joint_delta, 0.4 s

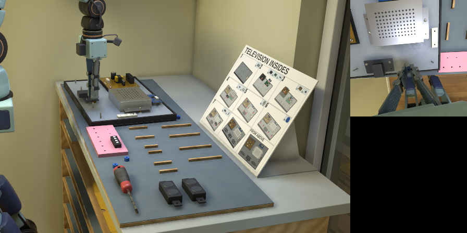R joints -29 14 -9 129 2 38 7, 363 129 97, 0 -1 -100, 21 -98 1, 12. Torso joints 397. Base. Camera 57 -1533 644, 32 88 -35, 95 -32 4

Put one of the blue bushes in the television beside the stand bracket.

R497525511498514471501495 B500500500
